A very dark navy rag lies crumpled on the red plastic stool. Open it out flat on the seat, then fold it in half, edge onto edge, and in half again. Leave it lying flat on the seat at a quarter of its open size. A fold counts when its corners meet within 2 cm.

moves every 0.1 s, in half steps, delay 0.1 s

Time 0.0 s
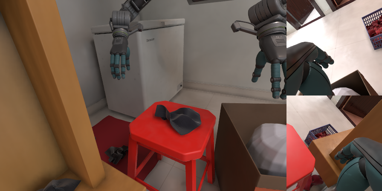C525 R478546402500600500489500401096t515488623i521606624m504606625r487607622e478484515 L586552353501600500512500599096t515512623i521394624m504394625r487393622e667518422

hold
B500495500
B500482500
B500465500
B500453500
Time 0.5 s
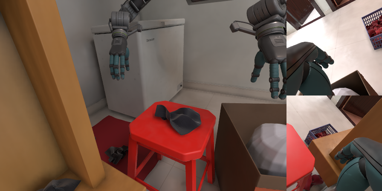C525 R476546402501600500489500401096t515488623i521606624m504606625r487607622e476484516 L584552353501600500512500599096t515512623i521394624m504394625r487393622e665518423

B500451500
B500458500
B500473500
hold
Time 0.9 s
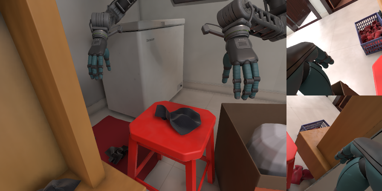C525 R454545404500600500489500401096t515488623i521606624m504606625r487607622e457484518 L562552356500600500512500599096t515512623i521394624m504394625r487393622e646518425

hold
hold
hold
hold
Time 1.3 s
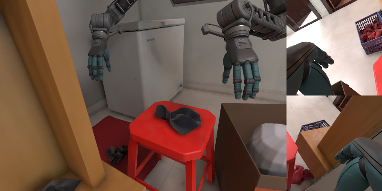C525 R456546404501600500489500401096t515488623i521606624m504606625r487607622e455484518 L564552356501600500512500599096t515512623i521394624m504394625r487393622e644518425

hold
hold
hold
hold
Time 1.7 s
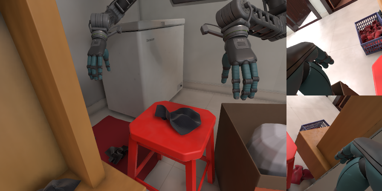C525 R455546404500600500489500401096t515488623i521606624m504606625r487607622e455484518 L563552356501600500512500599096t515512623i521394624m504394625r487393622e644518425

hold
R537510476501504503500t500504501i500496501m500495500r500495500 L496510495501518498500t500496501i500504501m500505500r500505500
R575524453502510504500t500510501i500490501m500489500r500489500 L492522490500536496500t500490501i500510501m500511500r500511500
R601530439504512505500t500511501i500487501m500488500r500488500 L491528485500548493500t500489501i500513501m500512500r500512500
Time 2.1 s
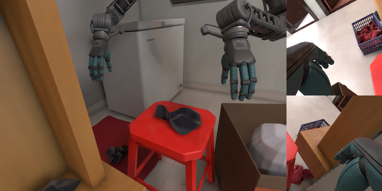C525 R459547402499600500487500401096t515490624i521603625m504604625r488604622e455485517 L562554356501600501519499598096t515510624i521397625m504396625r488396622e644518425

R603530443504512505500t500513500i500488500m500488500r500488500 L488526485500550493500t500487500i500512500m500512500r500512500
R602530452504512505500t500512500i500489500m500488500r500488500 L479526489499552494500t500488500i500511500m500512500r500512500
R602530459504514505500t500512500i500489500m500488500r500488500 L473528494499552494500t500488500i500511500m500512500r500512500
R605532465504514505500t500513500i500489500m500488500r500488500 L473526497499554494500t500487500i500512500m500512500r500512500
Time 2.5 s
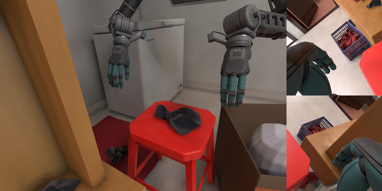C525 R479553391496600503478502403067t515506624i521587626m504588625r488588622e459500503 L559559353506600499552498585067t515494624i521413626m504412625r488412622e647515420

R607530471504514505500t500512500i500489500m500488500r500488500 L472524499499556494500t500488500i500511500m500512500r500512500
R606532480506514506500t500503500i500498500m500499500r500495500 L473524502497558493500t500497500i500502500m500501500r500506500
R606530490506514506500t501516498i500491499m500495499r500495500 L471524508496560495500t501484498i500509499m500505499r500505500
R607530500506514506500t500502500i500497500m500497500 L471520512496560495500t500498500i500503500m500503500
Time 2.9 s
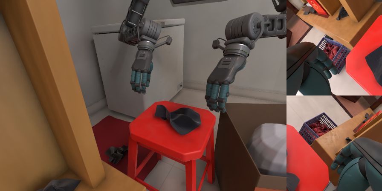C525 R500559386492599507468504406046t515517624i521577626m504578625r488576622e474515491 L554564353510599494581495559046t515483624i521423626m504422625r488424622e647511414

R608530505506514506500t500499500i500499500m500498500 L471518512496560495500t500501500i500501500m500502500
R607530511506514506500t501511497i500492498m500495499 L470518509493560496500t500489498i500508499m500505500
R605528518506514506500t500499500i500499500m500499500 L470516509493560496500t500501500i501500500m500501500
R603528525506514506500 L469516511492560497500i500499500
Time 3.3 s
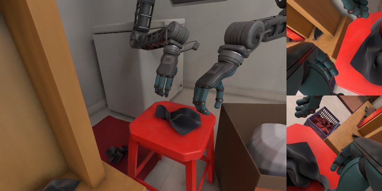C525 R521565388489599512458506410031t516526623i521570624m504573625r488574622e491524485 L548568354509599487597494521031t515475624i521430625m504427625r488426622e644506408

R602526530507514504500i500504501e560514477 L468514513492560497500
R601524531505514503500e547508471 L466512512494560498500
R591522532505514503500e550506477 L467510510494556498500
R560514522 L478506505496536500500
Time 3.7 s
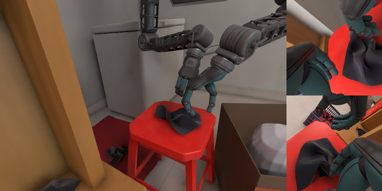C525 R542570394487598517449508415038t515521624i521573625m504573625r488574622e504527481 L541571356504598480598492481038t515479624i521426625m504427625r488426622e638503404

hold
R502502504 L501500503500502500500
L497498501
hold
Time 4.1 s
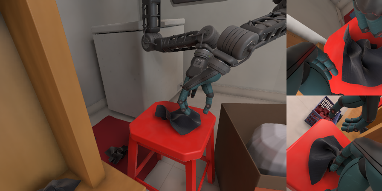C525 R547571396487598518446508416038t515520624i521573625m504573625r488574622e509527480 L539572357502597478595491470038t515479624i521426625m504427625r488426622e634501403

hold
hold
R501502498e492500490
R506506494498498499500e473498471
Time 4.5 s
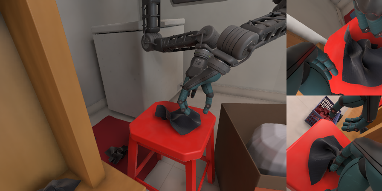C525 R547571396487598518447509416038t515520624i521573625m504573625r488574622e509527480 L539572357502597478595491470038t515479624i521426625m504427625r488426622e634501403

R506512490e450494452
R498520492e436488437
R484524495e433482438
R479522499502502501500e445482453
